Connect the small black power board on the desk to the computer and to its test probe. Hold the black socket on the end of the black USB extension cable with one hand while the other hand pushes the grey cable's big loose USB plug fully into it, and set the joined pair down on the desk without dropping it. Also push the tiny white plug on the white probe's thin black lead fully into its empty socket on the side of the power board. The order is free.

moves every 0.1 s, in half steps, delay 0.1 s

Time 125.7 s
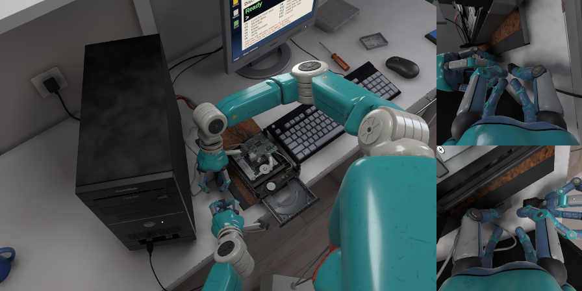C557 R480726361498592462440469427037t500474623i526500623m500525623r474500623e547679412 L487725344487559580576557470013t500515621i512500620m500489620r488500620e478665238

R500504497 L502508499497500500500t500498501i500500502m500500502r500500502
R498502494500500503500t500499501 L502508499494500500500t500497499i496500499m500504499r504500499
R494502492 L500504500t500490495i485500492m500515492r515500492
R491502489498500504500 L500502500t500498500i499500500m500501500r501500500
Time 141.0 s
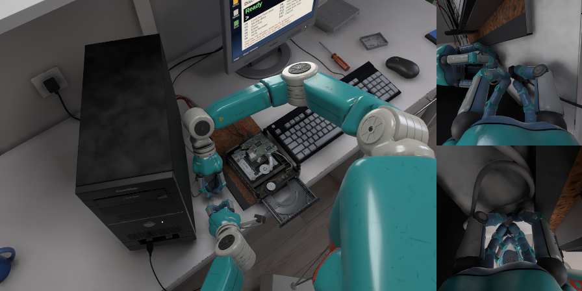C557 R480730358512586451583465458009t500485621i516500621m500508618r484500622e541678410 L484726344479564574581554476012t500520622i506500617m500495616r482500622e479664240

R502500499500502500500t500504499i492500497m500499500r509500496 L499498498498504501500t499482491r524495486
R502500496500506500500t500498501i499500500m500507503r500500499 L499496496500506500500t499482491r524495486
R499498493500516500500t500494502i504500502m500512505r495500501 L498496491500508500500t499483491r524495486
R499498490502524499500t500494502i505500502m500514505r494500501 L497498490500512500500t499483491r524495486
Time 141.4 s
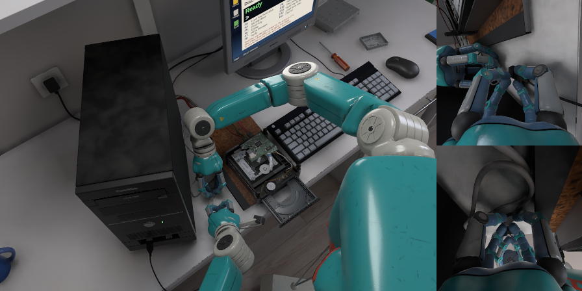C557 R480730358511586451583465456010t500485621i516500622m500508619r484500622e542678410 L483726344481564574580554473012t500520622i506500617m500495616r482500622e479663240

R498498491500528500500t500494502i505500501m500509502 L495498491500512500500t499483491r524495486
R500500494500528500500t500494502i505500501m500504501r498500501 L495496491500510500500t499483491r524495486
R502500496500526500500t500494502 L496498493500508500500t499483491r524495486
R502502496500520500500t500499502i499500501m500496500r504500500 L499498496500508500500t499483491r524495485
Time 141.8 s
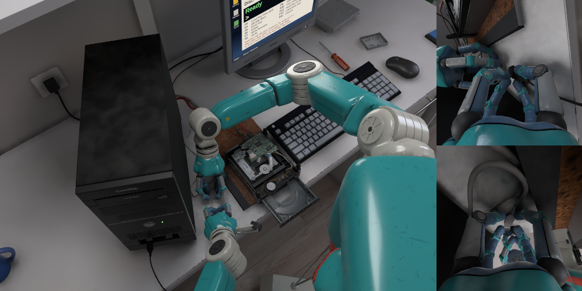C557 R479729356502586450573464441026t500482622i520500622m500521623r479500623e545678411 L483726342487564575577554467012t500520622i506500617m500495616r482500622e477660238

Rt500502499i495500498m500494497r506500497 Lt499483491r524495485
R503504500500504500500t500507497i488500495m500487494r512500494 Lt499483491r524495485
R506504500t500511495i484500492m500484492r516500492 Lt499482491i488500492r524495485
R507502502m500488494 Lt499482491r524495485
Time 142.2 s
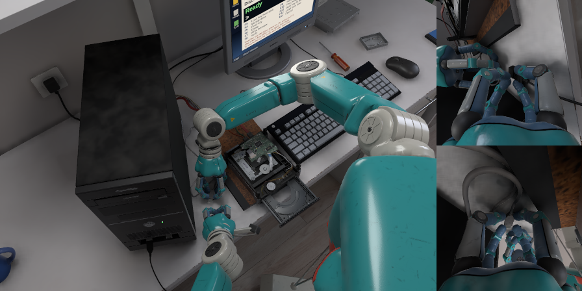C557 R479729356497586450567465435018t500484621i518500622m500515621r484500622e547678412 L482726341490564576576554464012t500520622i506500617m500495616r482500622e476659238

R507502502t500505498i489500496m500495498r511500495 L502496499t499482491r524495485
Rt500502499i492500497m500502502r509500496 Lt499483491r524495485
R504500502t500504498i491500496m500502502r511500495 Lt499483491r524495486
Rt500505498i489500496m500500501r512500494 Lt499483491r524495486
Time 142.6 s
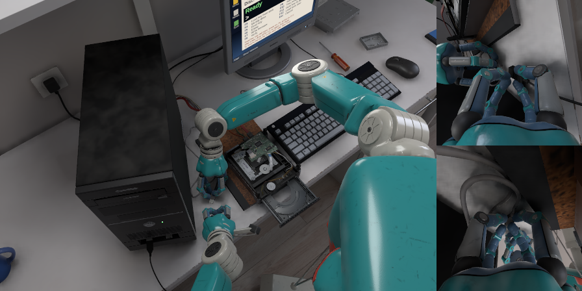C557 R480730356497586450567464435005t500487621i515500621m500505616r483500622e548678412 L482726341490564576576554464012t500520622i506500617m500495616r482500622e476659237

Rt500506497i488500494m500498499r514500493 Lt499483491r524495486
Lt499483491r524495485
Lt499483491r524495485
Lt499483491r524495485
Lt499483491r524495485
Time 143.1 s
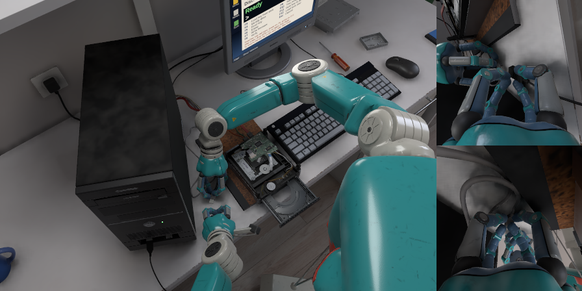C557 R480730356497586450567464435004t500487621i515500621m500504616r483500622e548678412 L482726341490564576576554464012t500520622i506500617m500495616r482500622e476659237

R504498499502498499500 L500498500500502500500t499483491r524495485
R506494498502496499500 L500498500498504501500t499483491r524495485
R506492495503492497500 L501496502497504503500t499483491r524495485
R505492493505490496500t500502499i492500497m500505503r509500496 L501494502495506504500t499483491r524495485
R505494490505488496500 L501494502495510504500t499483491r524495485
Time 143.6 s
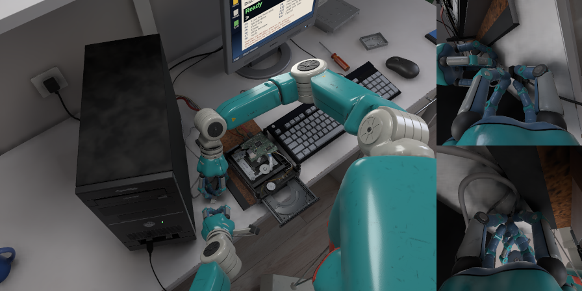C557 R481729356500587451569464437004t500487621i516500621m500504616r484500622e547678412 L482726341491565575575554462012t500520622i506500617m500495616r482500622e476657238

R507494489505486496500 L501494502495510504500t499483491r524495485
R507496489505486496500t500504499i490500496m500501501r510500495 L503494503495510504500t499483491r524495485
R505496490505488496500 L500494503495510504500t499483491r524495485
R505496493503490497500 L500494503495508504500t499483491r524495485
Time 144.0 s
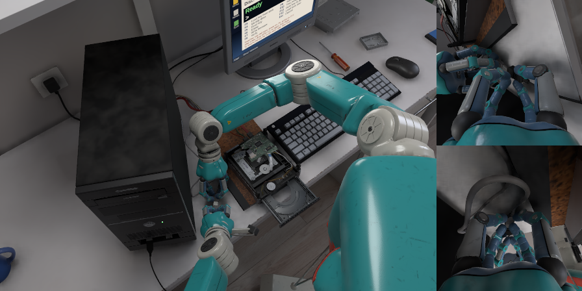C557 R482729354507589454573464442008t500487621i516500622m500508618r484500622e543677411 L483726341494568574570555455012t500520622i506500617m500495616r482500622e477651242

R505496493502492499500 L500496500497504503500t499483491r524495485
R503498495502496499500 L502496499498502501500t499483491r524495485
R502498496502498499500 Lt499483491r524494485
Lt499483491r524494485
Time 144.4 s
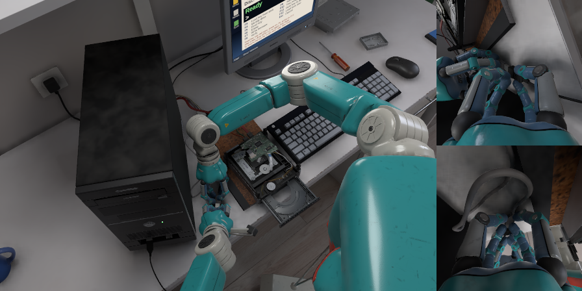C557 R483729353511589456576464446007t500487621i516500622m500508618r484500622e541677410 L482725342496569572567555451012t500520622i506500617m500495616r482500622e478647244

L503498500t499483491r524494485
Lt499483491r524494485
Lt499483491r524494485
Lt499483491r524494485
R502496499501498502500 Lt499483491r524494485
R500494497504498505500 Lt499483491r524494485
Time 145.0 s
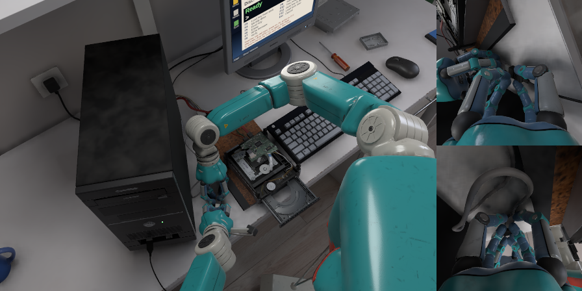C557 R483729353511589457576464446007t500487621i516500622m500508618r484500622e541677410 L482725342496569572567555451012t500520622i506500617m500495616r482500622e478647245

R500494497 Lt499483491r524494485
R502494496503500503500 Lt499483491r524494485
Lt499483491r524494485
R500496497501498502500 Lt499483491r524494485
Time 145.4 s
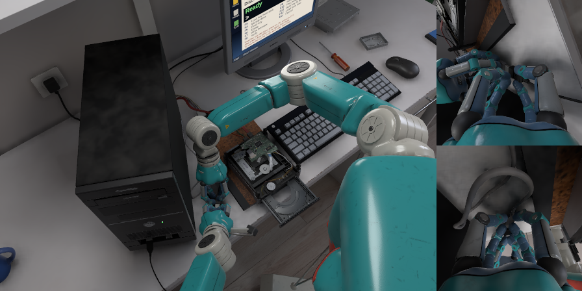C557 R483728352510590459577467446007t500487621i516500622m500508618r484500622e540677410 L483725342496569572567555451012t500520622i506500617m500495616r482500622e478647245

Lt499483491r524494485
Lt499483491r524494485
Lt499483491r524494485
Lt499483491r524494485
Lt499483491r524494485
R502498499 Lt499483491r524494485
Lt499483491r524494485
Lt499483491r524494485
Lt499483491r524494485
Lt499483491r524494485
Lt499483491r524494485
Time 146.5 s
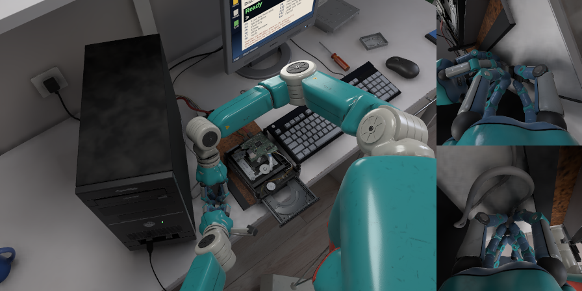C557 R482728352510591459578468447007t500487621i516500622m500508618r484500622e540677410 L483725342496569572567555451012t500520622i506500617m500495616r482500622e478647245

Lt499483491r524494486
Lt499483491r524494486
R502498499 Lt499483491r524494485
Lt499483491r524494485
Lt499483491r524494485
R500498497 Lt499483491r524494486
R502498496 Lt499483491r524494486
R502498496 Lt499483491r524494485
R502496496 Lt499483491r524494485
R500496494 Lt499483491r524494485
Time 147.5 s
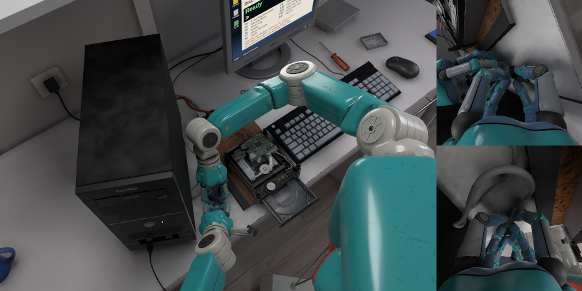C557 R482728351510591459578468447007t500487621i516500622m500508618r484500622e540677410 L483726342496569572567555451012t500520622i506500617m500495616r482500622e478647245

R500498494 Lt499483491r524493486
R502498496t500504498i489500495m500499499r510500495 Lt499483491r524493486
Rt500505497i487500494m500497498r512500494 Lt499483491r524493485
Rt500506497i486500493m500496498r513500494 Lt499483491r524493485
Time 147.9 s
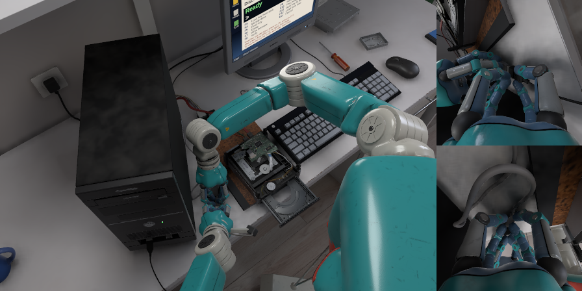C557 R482728350510591459578468447007t500487621i517500622m500507618r484500622e540677409 L482726341496569572567555451012t500520622i506500617m500495616r482500622e478647244

Rt500507496i485500492m500496498r514500493 Lt499483491r524493485
Rt500506497 Lt499483491r524493486
Lt499483491r524493485
Ri485500493 Lt499483491r524493485
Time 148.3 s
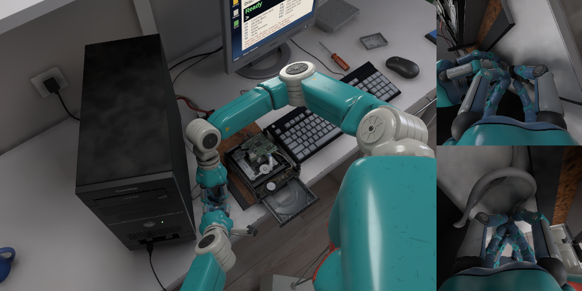C557 R482728350510591459578468447002t500488621i517500622m500503616r484500622e540677409 L483725342496569572567555451012t500520622i506500617m500495616r482500622e478647245

Lt499483491r524493485
Rt500506497i484500492r515500492 Lt499482491i487500491m500511492r528494481
Rt500514491i473500482m500489492r526500482 Lt499475484i479500482m500520483r536495471
Rt500522484i463500470m500479482r536500470 Lt499474483i478500481m500521482r537495469
Rt500522484i463500469m500481483r536500469 Lt499474483i478500481r537495469
Rt500522484m500486488 Lt499474484r535495473
R502498496m500488489 Lt499475484r535495473
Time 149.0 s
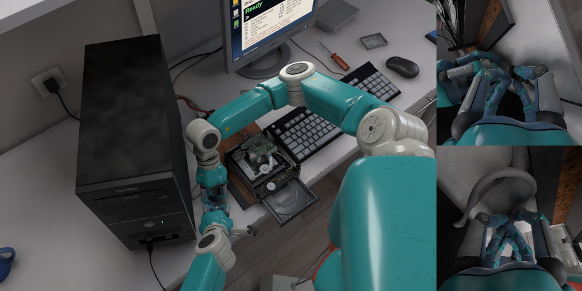C557 R482728350510591459578468447000t500489620i517500622m500496611r485500622e540677409 L482726342496569572567555451010t500520622i506500616m500496616r482500622e478647245

Lt499475484r535494473
R500498494 Lt499475484r535494472
R502498493 Lt499475484r535494472
R501496492 Lt499475484r535494472
R501496492 Lt499475484r535494472
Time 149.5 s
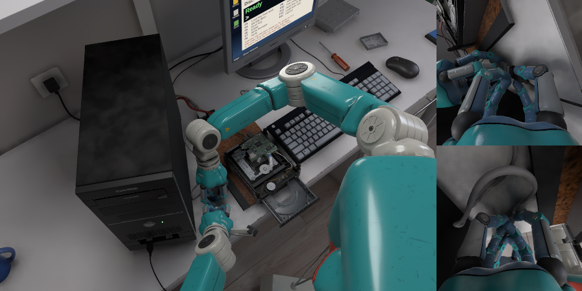C557 R482728350510591459578468446000t500489620i517500622m500496611r485500622e539677409 L482726341496569572567555451010t500519622i506500616m500496616r482500622e478647244

R502498490 L501496504500502500500t499475484r535494472
R502498490 Lt499475484r535494472
R502496490498500501500 Lt499475484r535494472
Lt499475484r535494472
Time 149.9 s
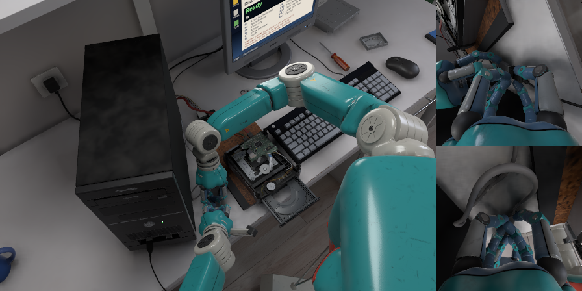C557 R482728350509591460578468446000t500489620i517500622m500496611r485500622e539678409 L482726341497570572567555450010t500519622i506500616m500496616r482500622e478646245

Lt499475484r535494472
Lt499475484r535494472
Rm500489490 Lt499475484r535494472
R501498492497498500500 L503498503503500500500t499475484r535494472
R502498493494498500500 L503498503506500500500t499475484r535494472
R502498493492498499500 L503498503508500501500t499475484r535494472
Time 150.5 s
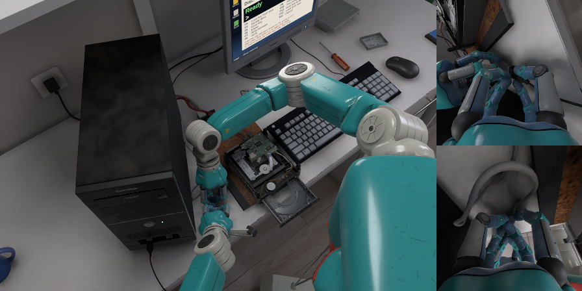C557 R482728349509591460578468446000t500489620i517500622m500495610r486500622e539678409 L482725341496570572567555450010t500519622i506500616m500496616r482500622e478646244

R500498494492500499500m500489491 L503498503508502501500t499475485r535494473
R501498492493500498500 L503498503508502501500t499476485r536494472
R501498492493498498500 Lt499476485r536494472
L503498503506500500500t499476485r536494472
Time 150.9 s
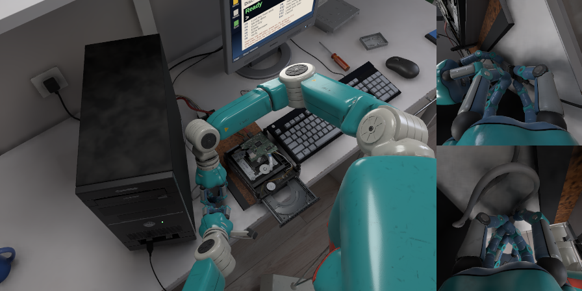C557 R482729349511589456578465448000t500489620i517500622m500495610r485500622e539678409 L482725341497566575566558453010t500519622i506500616m500496616r482500622e476651241

R501496492 Lt499476485r536494472
R501496489 Lt499476485r536494472
R500496487 Lt499476485r536494472
R501496486 Lt499476485r536494472
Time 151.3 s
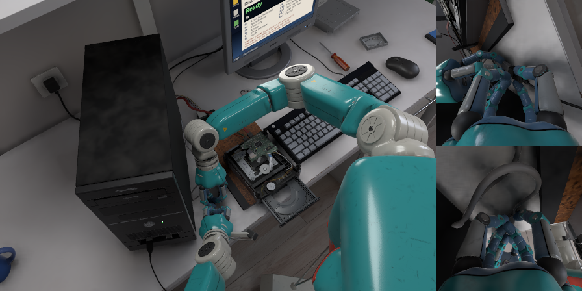C557 R482729349512588454578463449000t500489620i517500622m500495610r486500622e539679408 L482725341496564576566559454010t500519622i506500616m500496616r482500622e476653239

Lt499476485r536494472
Lt499476485r536494472
R501496489 Lt499476485r536494472
Lt499476485r536494472
Rr534500470 Lt499476486r536494472
Lt499476486r536494472
R501496489 Lt498476486r536494472
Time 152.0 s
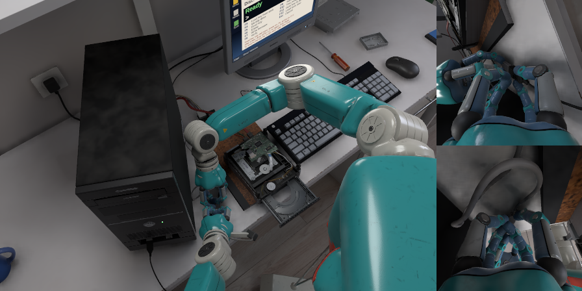C557 R482729348512588455578464449000t500489620i518500623m500495610r486500622e539679408 L482726341496564576566559454010t500519621i506500616m500496616r482500622e476653239

R501496486 Lt498476486r536493472
Lt498476486r536493472
R501494486 Lt498476486r536493472
R501494483 Lt498476486r536493472
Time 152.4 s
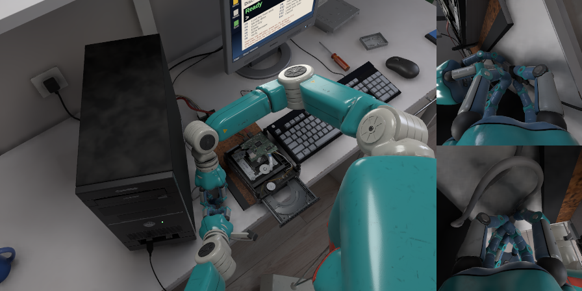C557 R482729348512588455578464449000t500489620i518500623m500495610r487500622e539679408 L482726341496564576566559454010t500519622i506500616m500496616r482500622e476653239

R500496482 Lt498477486r536493472
R501496483 Lt498477486r536493472
R503496485 Lt498477486r536493472
R503494485 Lt498476486r536493472
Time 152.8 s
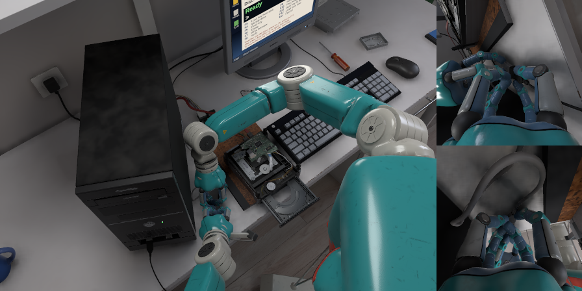C557 R482729347512589455578464449000t500490620i519500623m500496610r487500621e538679408 L482726340496565576566559454010t500519621i506500616m500496616r482500622e476653239

Lt498476486r536493472
Lt498476486r536493472
Lt498477486r536493472
Lt498477486r536493472
L502496509503500503500t498477486r536493472
L505496509502500506500t498477486r536493472
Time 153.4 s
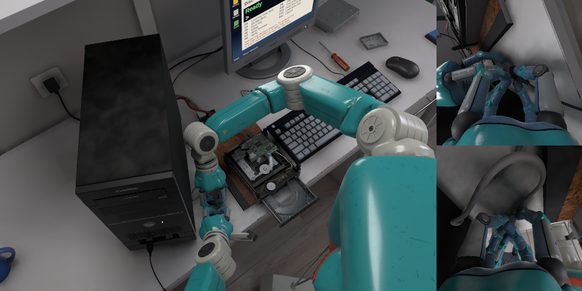C557 R482729347511589455578464448000t500490620i519500623m500496610r488500621e538679408 L482725340496565576566559454010t500519621i506500616m500496616r482500622e476653239

L505496509502502509500t498477486r536493471
R503494485 L505496509503502510500t498477486r536493471e503522497
L505496509504502507500t498477486r536493471e503522497
L505496509502502506500t498477487r536493472e504518502
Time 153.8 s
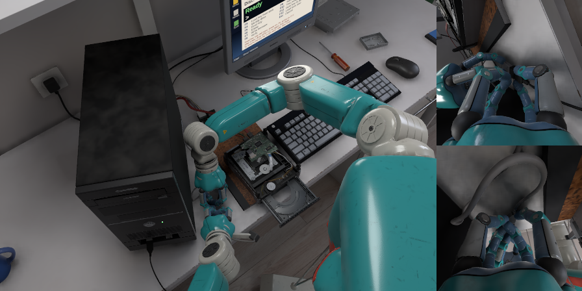C557 R482728347511589455578464449000t500490620i520500623m500496610r488500621e538679408 L483725340492564576562563453010t500519621i506500616m500496616r482500622e476656237

R503494485 Lt498477487r536493472
R501496483 Lt498477487r536493472
Rr532500471 Lt498477487r536493472
R503496482 Lt498477487r536493472
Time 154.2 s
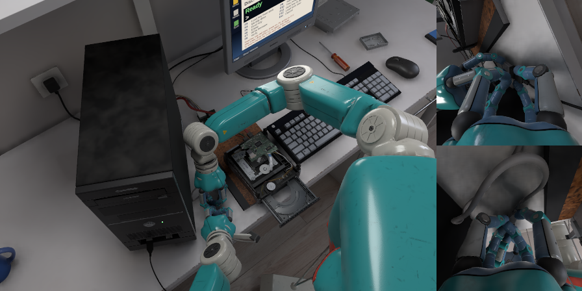C557 R482728346511589455578464448000t500490620i520500623m500496610r488500621e538679408 L483725340491564576561564453010t500519621i506500616m500496616r482500622e476656237

Lt498477487r536493472
Lt498477487r536493472
Lt498477487r536493472
Lt498477487r536493472
Lt498477487r536493472
R502496487 L503496510t498477487r536493471
R502496493497500500500 L502498506t498477487r536493471
R502498499 L503498503501500502500t498477487r536493471
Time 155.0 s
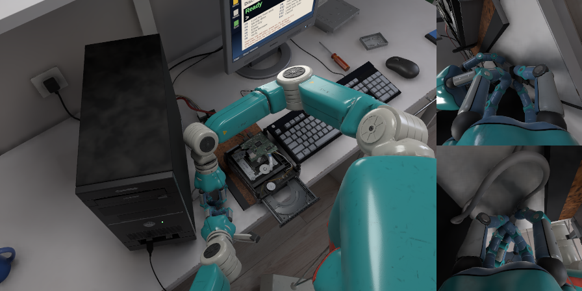C557 R482728346511589455578464449000t500490620i520500623m500496610r489500621e538679408 L483725340491564576561564453010t500519621i506500616m500496616r482500622e476656237

R501498502500500500500t500521484 L501498502500500500500t498477487r536493471
R501498502t500517487i464500474m500493495r527500477 Lt498477487r536493471
Rt500504496i480500489m500508505r512500491 L503498500500500500500t498477487r536492471
Rt500491502i499500499m500523512r494500500 L503498500t498477487r536492471
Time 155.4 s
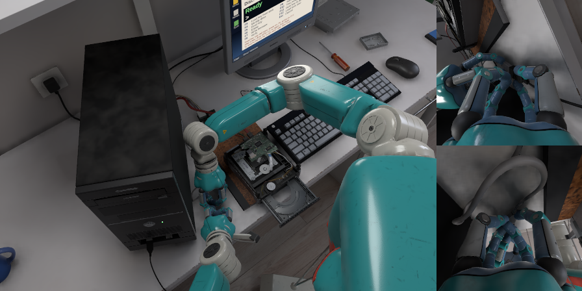C557 R482728347511589455578464448000t500490620i519500623m500496610r488500621e538679408 L482725340491564576561564453010t500519622i506500616m500496616r482500622e476656237

Rt500487503i504500500m500526512r489500501 Lt498478487r536492471
Rt500486504i505500501r488500502 Lt498477487r536492471
Rt500493502r489500503 Lt498477487r536492471
Ri503500501 Lt498477487r536492471
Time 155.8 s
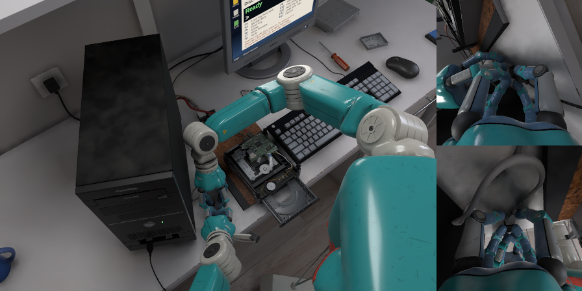C557 R482728347512588455578464448026t500479623i523500623m500518622r482500621e538679408 L483725340491564576561564453010t500520622i506500616m500496616r482500622e476656237

Ri501500500m500503501r499500501 Lt498476486i481503485r536491471
R503498500498502501500m500503501 Lt498476486i481503485r536491471
R503498503498504501500i499500500m500504502 Lt498476486i481503485r536491471
R504496505496506501500m500504501 L499496498500500497500t498476485i481503484r536491471
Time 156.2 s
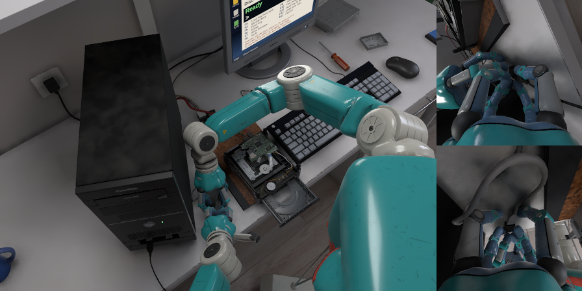C557 R482728347511588454578464448031t500477623i525500623m500521622r476500623e538679408 L483725340491564576561564453010t500520622i506500616m500496616r482500622e476656237

R504496507493508501500t500501500i498500500m500500501r502500500 L497496500499500496500t498477487i478500482r536492471
R504498507491508502500t500503499i495500498m500495498r505500498 L496494498499498496500t498477487r536492471
R504500507493508504500t500501500i498500500m500498500r501500500 L499494498499498496500t498477487r536492471
R504500505494508502500t500503499i495500498m500495498r504500498 L499494498500500494500t498477487r536492471
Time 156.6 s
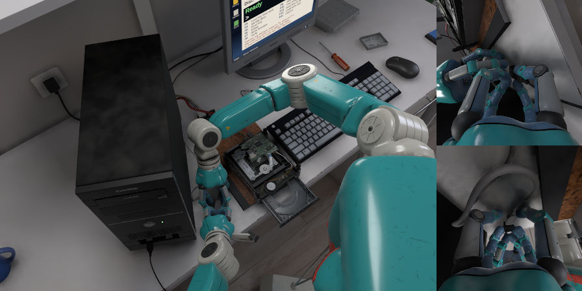C557 R482728348508586450575462446032t500478623i523500623m500523624r478500623e542679409 L482725340493565576563562453010t500520622i506500616m500496616r482500622e476655237

R503498503496508501500t500509496i486500494m500486494r514500494 L497496500t498477487r535492471
R503498500496504501500t500501500i499500500m500499500r500500501 Lt498477487r535492471
R503498500497502500500t500505498i492500497m500491497r508500497 Lt498477487r535492471
Rt500510496i484500492m500486493r517500492 Lt498477487r535492471
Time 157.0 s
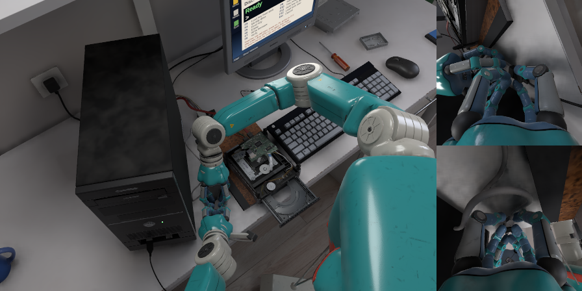C557 R482728349504584446573461444016t500484621i516500621m500514620r483500621e545680410 L482725340495565576565560453011t500520622i506500616m500496616r482500622e475654238

R502498499t500512494i482500490m500483490r519500489 Lt498477487r535492471
Rt500494503i507500503m500509504r497500502 Lt498477486r535492471
Rt500491504i509500504m500516507r495500502 Lt498476486r535492471
Rt500489505i510500504m500521509 Lt498476486r535492471
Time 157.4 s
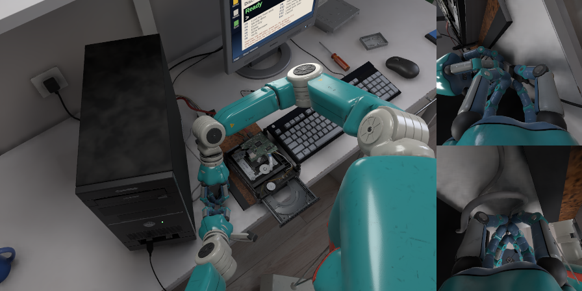C557 R482728349504584446572460443004t500488620i513500620m500505616r484500621e545680410 L482725340495565576565560453011t500521622i506500616m500496616r483500622e475654238

Rt500496502i505500502m500510503r495500502 L502496499499500498500t498476486r535492471
Ri501500500m500501500r499500500 Lt498476486r535492471
Ri498500499 Lt498476486r535492471
Lt498476486r535492471
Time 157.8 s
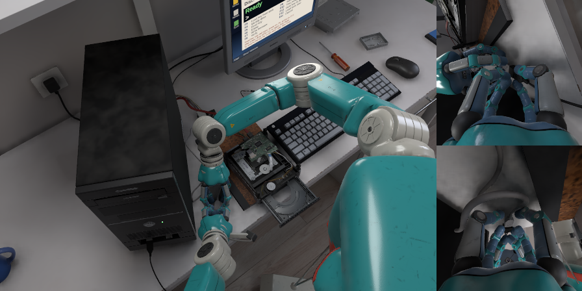C557 R483728348504584446572460444029t500480623i522500624m500523624r479500624e545680410 L482724340495565576565560453011t500520622i506500616m500496616r483500622e475653238

Rm500498500r501500500 Lt498476486r535492471
Lt498476486r535492471
Lt498476486r535492471
Rt500499500 Lt498476486r535492472
Lt498476486r535492472
Lt498476486r535492472
Lt498476486r535492472
Lt498476486r535492472
L500498500t498476486r535492472
Lt498476486r535492472
Lt498476486r535492472
Lt498476486r535492472
Lt498476486r535492472
